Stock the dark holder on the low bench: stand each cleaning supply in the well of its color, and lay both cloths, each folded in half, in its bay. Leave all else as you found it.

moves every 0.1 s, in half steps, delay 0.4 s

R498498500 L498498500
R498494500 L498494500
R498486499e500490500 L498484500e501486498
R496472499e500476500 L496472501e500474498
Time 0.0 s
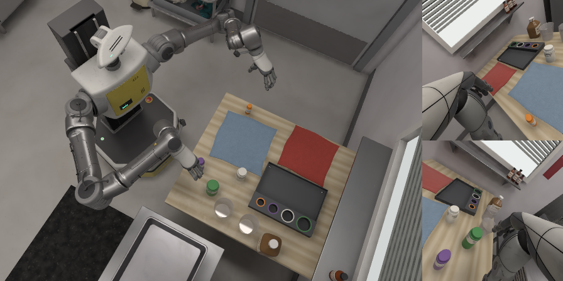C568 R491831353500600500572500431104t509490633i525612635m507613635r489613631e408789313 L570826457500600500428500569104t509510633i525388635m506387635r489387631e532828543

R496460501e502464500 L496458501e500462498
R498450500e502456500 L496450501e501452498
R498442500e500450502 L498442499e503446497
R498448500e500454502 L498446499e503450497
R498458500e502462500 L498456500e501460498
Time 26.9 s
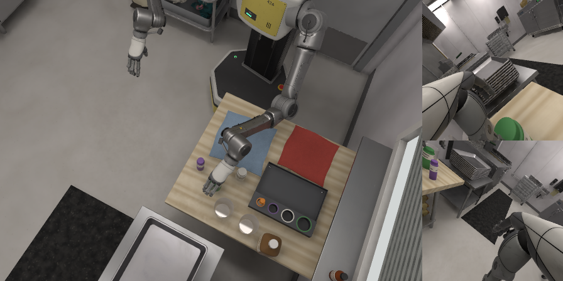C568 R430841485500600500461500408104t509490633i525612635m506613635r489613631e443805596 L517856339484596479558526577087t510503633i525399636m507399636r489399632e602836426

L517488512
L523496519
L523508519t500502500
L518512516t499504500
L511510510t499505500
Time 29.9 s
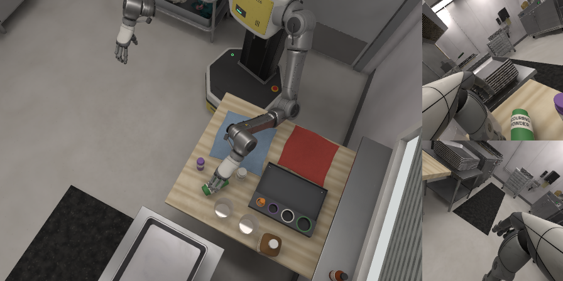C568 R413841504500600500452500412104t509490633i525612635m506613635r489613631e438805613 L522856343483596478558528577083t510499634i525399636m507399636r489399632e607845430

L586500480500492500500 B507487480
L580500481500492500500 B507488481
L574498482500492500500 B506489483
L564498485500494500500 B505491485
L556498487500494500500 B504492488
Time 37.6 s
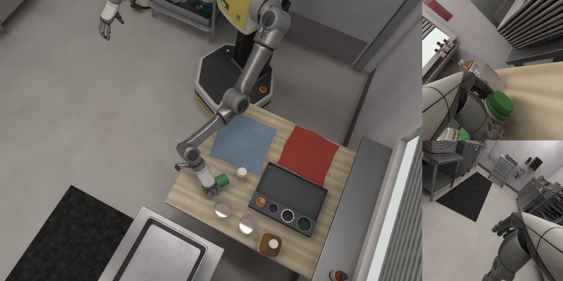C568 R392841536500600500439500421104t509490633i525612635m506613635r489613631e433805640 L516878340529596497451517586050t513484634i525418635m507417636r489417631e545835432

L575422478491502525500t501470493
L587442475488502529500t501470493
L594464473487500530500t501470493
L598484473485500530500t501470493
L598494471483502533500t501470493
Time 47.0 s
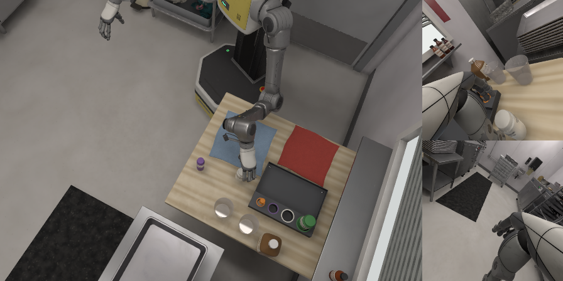C568 R392841536500600500439500421104t509490633i525612635m506613635r489613631e433805640 L552859356502600493479508597074t511494634i525404635m507404636r489404631e591856445

hold
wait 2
L502520501t501496500i500503500m500503500r500503500
L502540501t501494500i500505500m500505500r500505500e511508514
L502550501t501494500r500505500
L504552499t500499500i499500500m500500499r500504500
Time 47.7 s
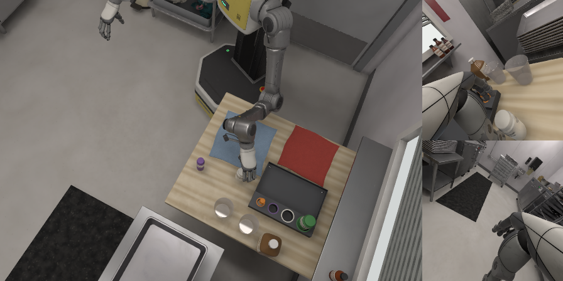C568 R392841536500600500439500421104t509490633i525612635m506613635r489613631e433805640 L552860356502600493479508597074t511494634i525404635m507404636r489404631e591856445

L502550500t500492500i500504500m500502499r500502500
L500542502t500499500i500501500m500502500
L500524502t500496500i500502500m500501500
Lt500502500m500502500
Li500501500
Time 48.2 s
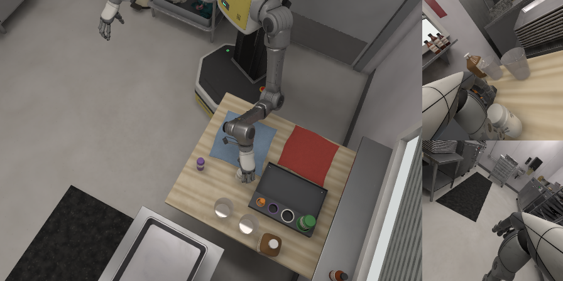C568 R392841536500600500439500421104t509490633i525612635m506613635r489613631e433805640 L553870355502600493479507597064t512489634i525408636m507408636r489409631e593858449

hold
Lt500499500r500502500
Lt501495500i500505500m500504500r500505500
Lm500505500
Lt501496500i500505500r500505500
Lt500501500i500505500m500505500r500505500
Li500505500m500505500r500505500
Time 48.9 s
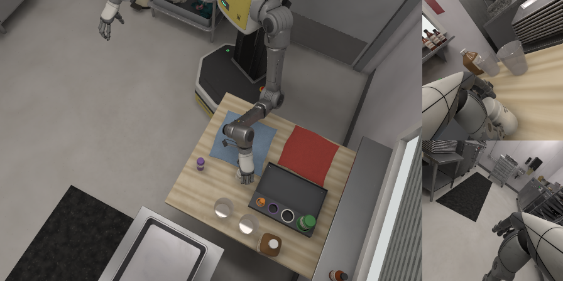C568 R392841536500600500439500421104t509490633i525612635m506613635r489613631e433805640 L553876355502600493479508597059t512487634i525411636m507411635r489410631e594859452

Li500505500r500505500
Li500505500m500505500r500505500
Li500505500m500505500r500505500
Li500506500r500505500
Li500506500m500505500r500505500
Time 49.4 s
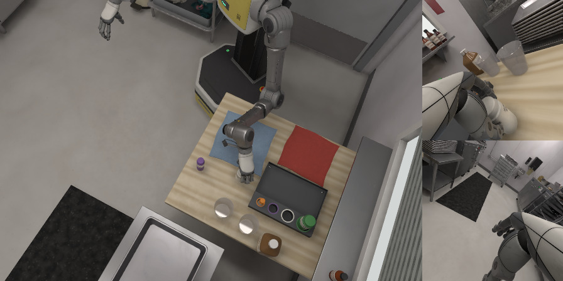C568 R392841536500600500439500421104t509490633i525612635m506613635r489613631e433805640 L553876355502600493479508597049t513484634i525419636m507418635r489418631e594859452

Li500501500m500505500r500505500
Lm500505500r500505500
Lt501490500i499505499m500500499
Lt502481498i499510498m500502499
Lt502474496i499513497m500504498
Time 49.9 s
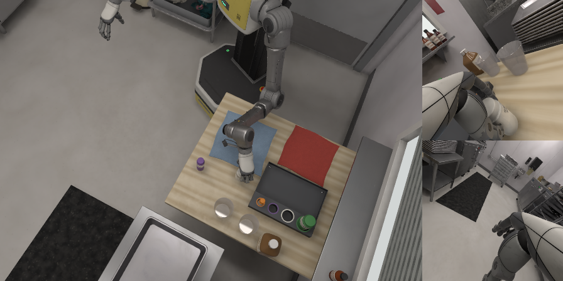C568 R392841536500600500439500421104t509490633i525612635m506613635r489613631e433805640 L553876355502600493479508597044t513485634i525426636m507424635r489426631e594859451

Lt501480497i499512497
Lt501479496i499514496m499508498r500502500
Lt501479496
Lt501479496i498515496
Lt501478496
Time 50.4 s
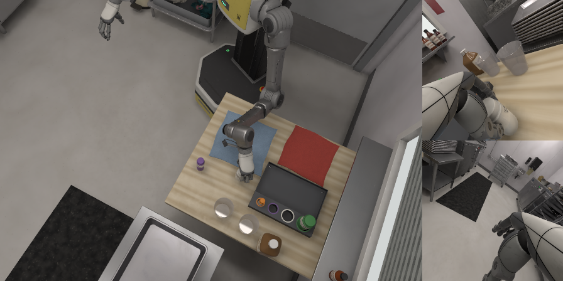C568 R392841536500600500439500421104t509490633i525612635m506613635r489613631e433805640 L553876355502600493479508597041t513483634i525426636m507425635r489431631e594859451

L502496501t502477496
L514476497500504500500t502477496
L531456491500508500500t502476496i498515496
L559452480500514500500t501476495
L584458472500522500500t501476495
L599466466500526502500t501476495m500508497
L604474461500526502500t501476495e589464487
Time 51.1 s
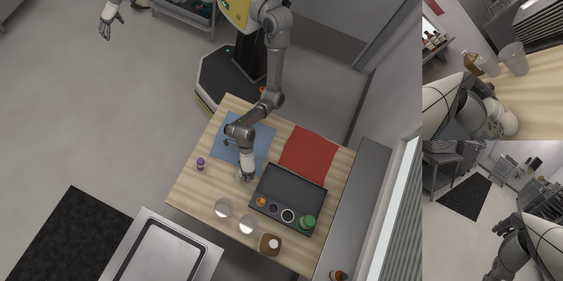C568 R392841536500600500439500421104t509490633i525612635m506613635r489613631e433805640 L555873355502600493481508598040t513483634i525427636m506426636r489433631e594859451

L600478452498528500500t501477495
L595478440498528500500t501477496
L584478431498528500500t501476496
L574478421500528500500t501476496
L563480411500528500500t501476495
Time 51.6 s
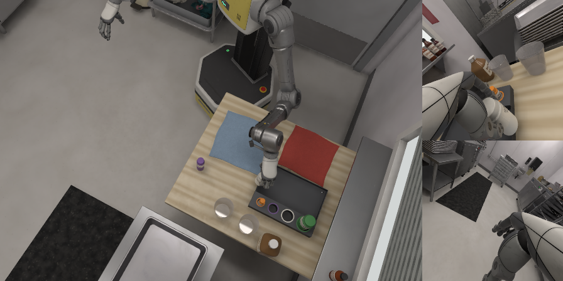C568 R392841536500600500439500421104t509490633i525612635m506613635r489613631e433805640 L578864346500600493502507600040t513483634i525427636m506426635r489433631e613852447

L555482405498528500500t501476495i499515496
L549490402496528501500t501476495
L544498407498524500500t500476495
L531514433498516500500t500476495
L519526460496510501500t500476495
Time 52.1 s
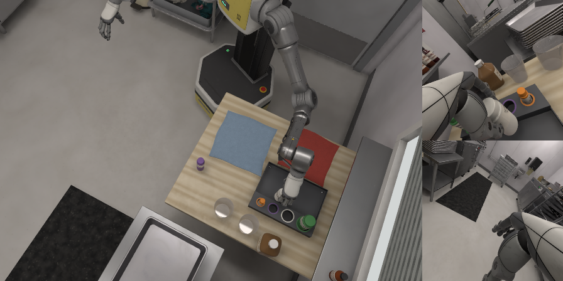C568 R392841536500600500439500421104t509490633i525612635m506613635r489613631e433805640 L597860324498600494529506596040t513483634i525427636m506426635r489433631e626835435

L510522483t500476495
Lt500476495
Lt500476495
Lt500476495
L499498502500500498500t500476495
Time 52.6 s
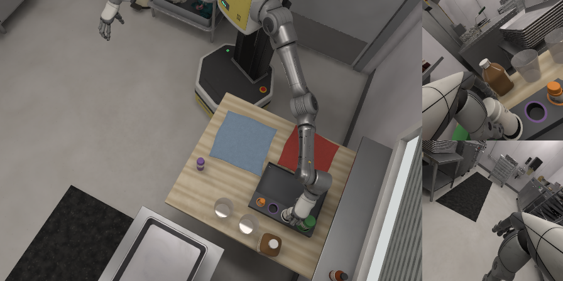C568 R392841536500600500439500421104t509490633i525612635m506613635r489613631e433805640 L606863306496600494545507589040t513483634i525427636m506426635r489433631e618816418

Lt500476495
Lt500476495
L499496506t500476495
L499500506t500476495
L501502506t500476495
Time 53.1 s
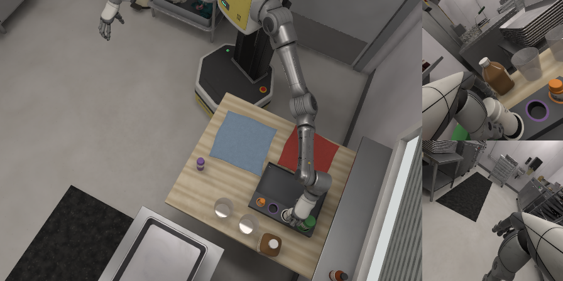C568 R392841536500600500439500421104t509490633i525612635m506613635r489613631e433805640 L606864306497600493545507589040t513483634i525427636m506426635r489433631e617816418

L501504504t500476495m500507498
L500506502t500476495
L500508502t500476495
L500510502t500476495
L500516502t500476495
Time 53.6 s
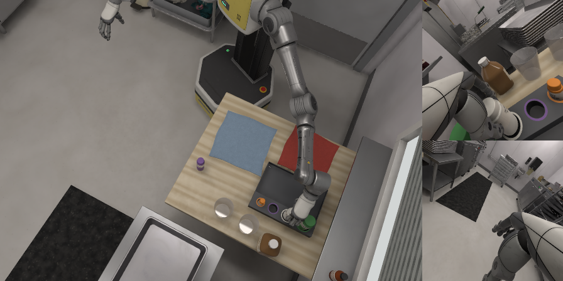C568 R392841536500600500439500421104t509490633i525612635m506613635r489613631e433805640 L606865306497600493545507589040t513483634i525427636m506426635r489433631e617817418

L499522504t500476495
L499524502t500476495
L500522502t500476495
L501512504t500476495
L501502504t500476495
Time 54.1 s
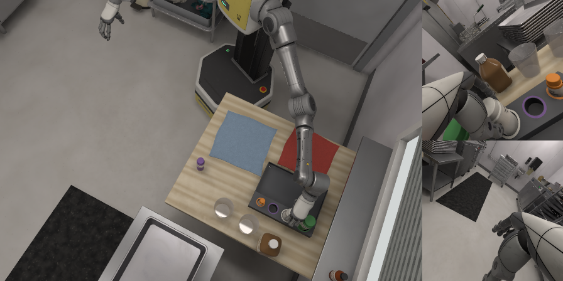C568 R392841536500600500439500421104t509490633i525612635m506613635r489613631e433805640 L606870306497600493545507589040t513483634i526427636m506426636r489433631e616817418

Lt500476495
Lt500476495
Lt500476495
Lt500476495
Lt500476495
L499494504t500476495
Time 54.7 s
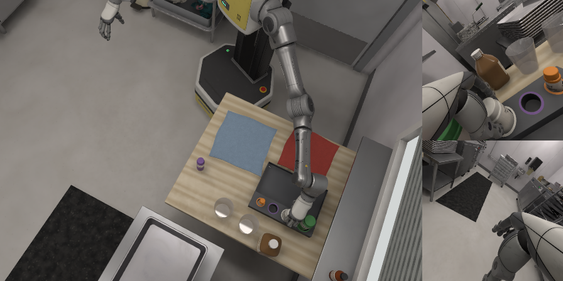C568 R392841536500600500439500421104t509490633i525612635m506613635r489613631e433805640 L606874306497600493545507589040t513483634i526427636m506426636r489433631e614818418

Lt499476495
Lt499476495
Lt499476495
Lt499476495
Lt499482497i498512497m500506498
L500496502t500494499i499504499m500502499
L500498502t500501500i500499500m500499500
Lr500499500
L499490502i500499500m500499500r500498500
L499468502t500500499i500499500m500499500
L497446505t500502500i500497500m500497500r500496500
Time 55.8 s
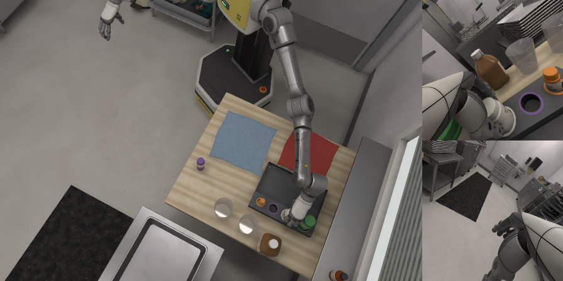C568 R392841536500600500439500421104t509490633i525612635m506613635r489613631e433805640 L606874307497600493545507589041t513483634i525427636m507425636r489433631e614819418

L476440520500504500500t499505500i500492500m500492500r500491500
L449448537500508500500t499506500i500488500m500489500r500489500
L427466548500512502500t499506500i500487500m500488500r500482500
L414480555500514502500t500503500
L410488561502516501500t500500499i499496499r500490500
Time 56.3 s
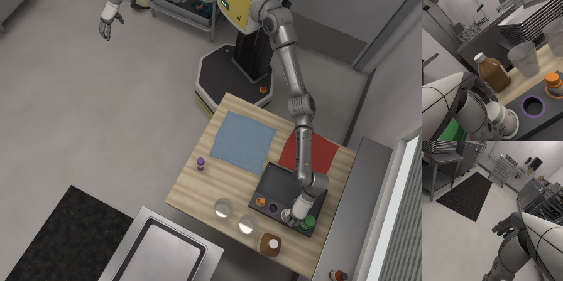C568 R392841536500600500439500421104t509490633i525612635m506613635r489613631e433805640 L605868307497600493545508589046t513485634i525424636m507423636r489431631e616818419

L408490561502516501500t500498500r500496500
L408492561502516501500t500497500
L407492559502516501500
L407490559500516502500
L405492560500516502500
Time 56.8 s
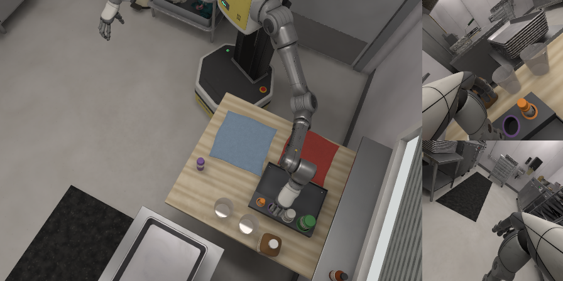C568 R392841536500600500439500421104t509490633i525612635m506613635r489613631e433805640 L586860319497600493554508584066t512492634i525409636m507409636r489411631e621827426

L407492557502514500500
L404492556502514501500e463520501
L406490555502516501500e459520500
L404490556502516501500
L406490553500516500500
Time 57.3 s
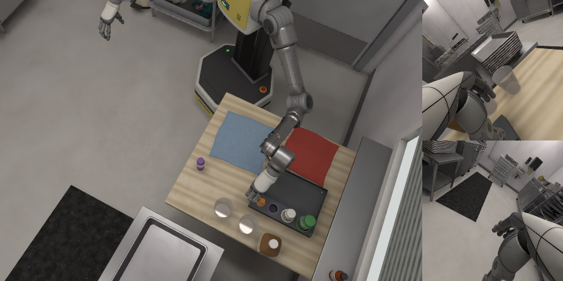C568 R392841536500600500439500421104t509490633i525612635m506613635r489613631e433805640 L562858335496600494565508576064t512489634i524409635m507409636r489409631e619834431

L406490553500516500500
L408492553500514502500
L408492553500514502500
L408494553502514500500
L409496550502514500500
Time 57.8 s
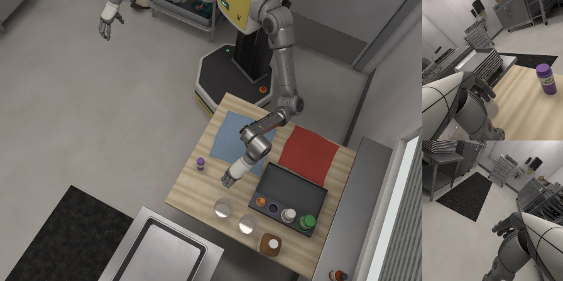C568 R392841536500600500439500421104t509490633i525612635m506613635r489613631e433805640 L536856349495600495575507566064t512489634i524409635m507409636r489409631e609839431

L424504543500512502500
L444510532500510502500
L469506518
L491500506
hold
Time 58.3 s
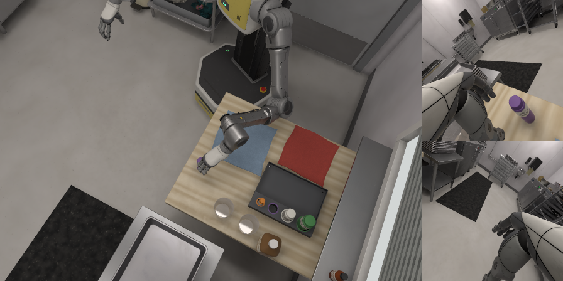C568 R392841536500600500439500421104t509490633i525612635m506613635r489613631e433805640 L510855363495600496583506556064t512489634i524409635m507409636r489409631e596841429

hold
hold
hold
L502500500
L504502499
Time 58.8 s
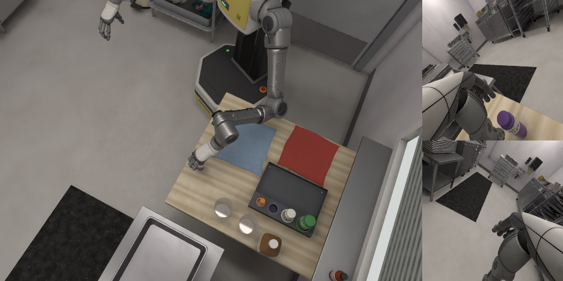C568 R392841536500600500439500421104t509490633i525612635m506613635r489613631e433805640 L503857367494600497585507552064t512489634i524409635m507409636r489409631e591842430

hold
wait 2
L500516502t501496500i500504500m500504500r500503500
L499538504t501495500i500505500m500505500r500505500
L499550504t501495500i500505500m500505500
L500550502t500499500i500501500m500501499r500504500
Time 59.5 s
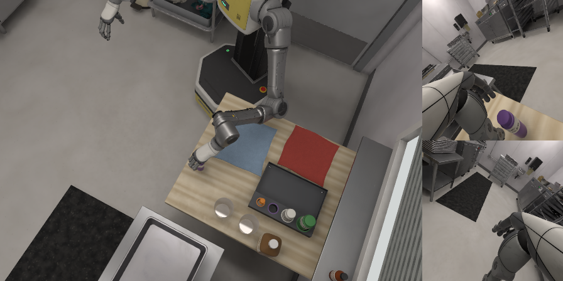C568 R392841536500600500439500421104t509490633i525612635m506613635r489613631e433805640 L503857367494600497585507552064t512489634i524409635m507409636r489409631e592842430

L502548500t500492499i500504500m500503499
L502542501t500499500i500501500m500502500
L500524502t500497500i500502500m500501500
Lt500502500
Lt500501500
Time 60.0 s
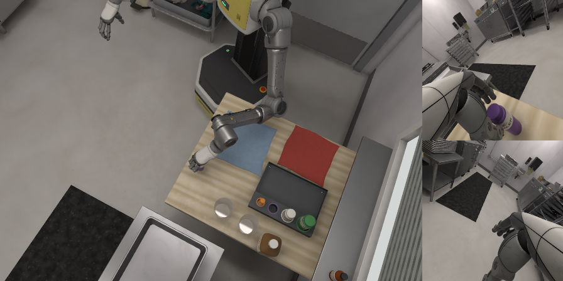C568 R392841536500600500439500421104t509490633i525612635m506613635r489613631e433805640 L503868367494600497585506552054t513484634i524414635m507414635r489414632e592846433

hold
Lm500501500
hold
Lt500497500i500503500m500503500r500504500
Lt501496500i500505500m500504500r500505500
Lm500504500r500505500
Lt501496500i500504500m500504500r500505500
Li500504500m500504500r500505500
Lt500497500i500504500m500504500r500506500
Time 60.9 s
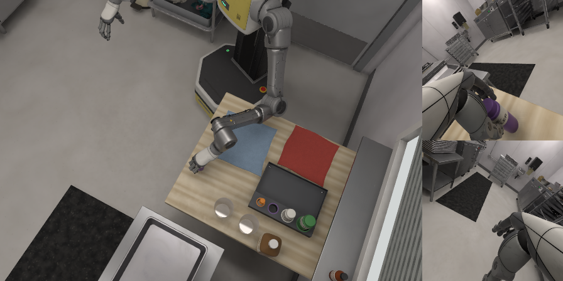C568 R392841536500600500439500421104t509490633i525612635m506613635r489613631e433805640 L502873368494600497585507552049t513482634i524417635m507416635r489416632e592847435

Lt501497500i500504500m500504500r500506500
Lt501497500i500504500m500504500r500506500
Lt500501500i500504500m500504500r500506500
Li500499500m500504500r500506500
Lm500504500r500506500
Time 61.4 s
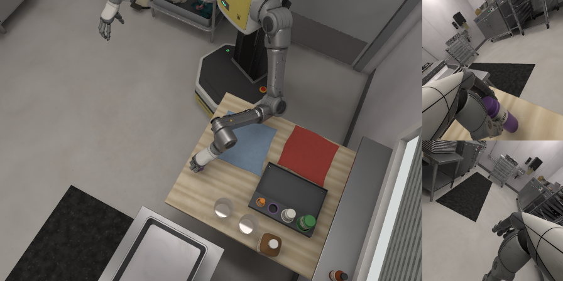C568 R392841536500600500439500421104t509490633i525612635m506613635r489613631e433805640 L503873368494600497585507552037t514477634i524424635m506423635r489424632e592847435

Lm500504500r500506500
Lm500504500r500506500
Lt501494500i500503500m500500499r500496500
Lt501488498i500506499m500500499
Lt501488498
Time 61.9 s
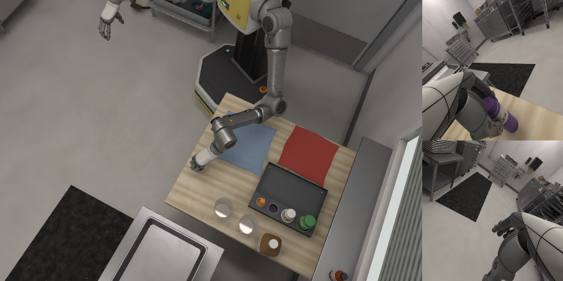C568 R392841536500600500439500421104t509490633i525612635m506613635r489613631e433805640 L502873368494600497585507552035t514478634i524425635m506429635r489434632e592847435

Lt501490498i500505499m500504499
Lt500489498i499506498m500505498
Lt500487497i499508498m500506498
Lt500487497
Lt501486497i499508498m500506498r500502500
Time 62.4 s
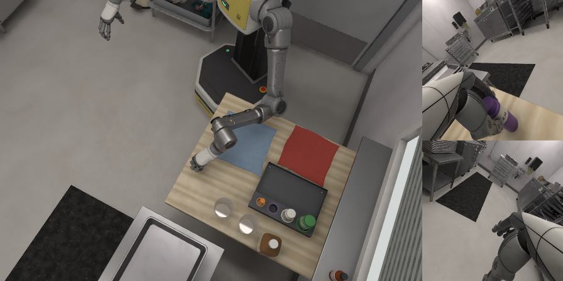C568 R392841536500600500439500421104t509490633i525612635m506613635r489613631e433805640 L502873368494600497585507552032t514475634i525427635m506428635r489432632e592847435

L508486498t501486497
L520466491500498500500t501486497
L541450480500492500500t501486497e516486490
L566448468500488500500t501485497i499509498m500507499e528484489
L585452459500486500500t501482496i499510497m500507498
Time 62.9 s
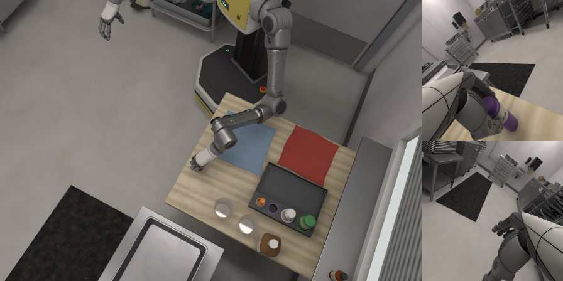C568 R392841536500600500439500421104t509490633i525612635m506613635r489613631e433805640 L502873368494600497585507552031t514475634i525427635m507429635r489432632e592847435

L592460454500484500500t501480495i499511497m499508498
L593464451500482500500t501479495i499511497
L596468453500482500500t501479495
L595468451500484498500t501479495
L593468449500484498500t501479495
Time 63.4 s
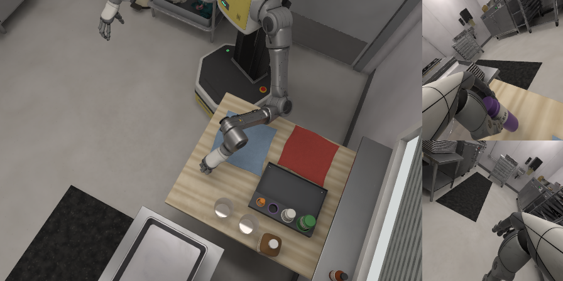C568 R392841536500600500439500421104t509490633i525612635m506613635r489613631e433805640 L516862361494600496581507559030t514475634i525427635m507429635r489434632e599844432

L592470447500482500500t501480495
L592470447500482500500t501480495
L592470445500482498500t501480495
L590468446498482499500t501480495
L588468444498482500500t500480495
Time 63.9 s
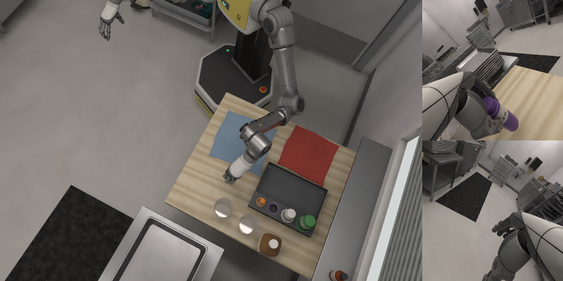C568 R392841536500600500439500421104t509490633i525612635m506613635r489613631e433805640 L541854347495600495570507571030t514475634i525427635m506430635r489434632e612837430

L587470442500482500500t500480495
L589480442500482498500t500480495
L589496442498484499500t500480495
L580522446498484499500t500480495m500508497
L564554458498486499500t500480495
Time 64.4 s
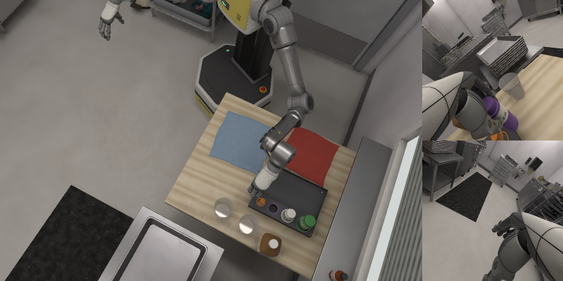C568 R392841536500600500439500421104t509490633i525612635m506613635r489613631e433805640 L565846332495600495558507581030t514475634i525427635m506430635r489434632e619829427

L543572473t500480495
L522570489500496498500t500480495
L506548499t500480495
L500520502t500480495
Lt500480495
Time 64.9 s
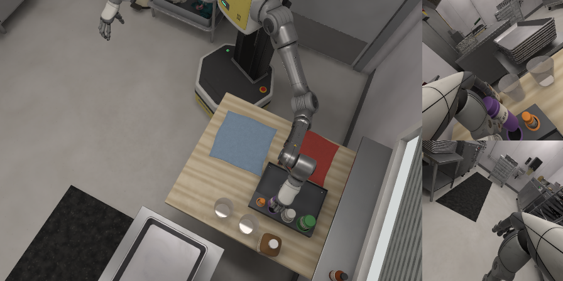C568 R392841536500600500439500421104t509490633i525612635m506613635r489613631e433805640 L587850317496600494545507589030t514475634i525427635m506430635r489434632e621823423

Lt500480495
Lt500480495
Lt499480495
L499496502t499480495
L497494505t499480495
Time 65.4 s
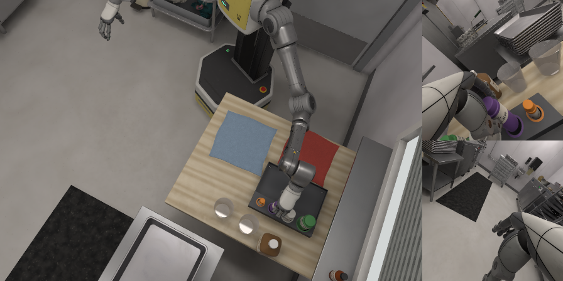C568 R392841536500600500439500421104t509490633i525612635m506613635r489613631e433805640 L590861315497600494544506590030t514475634i525427635m506430635r489434632e619825424

Lt499480495
Lt499480495
Lt499480495
Lt499480495
Lt499480495
L502498501t499480495
L506500501t499480495
L504502501t499480495
L503504503t499480495
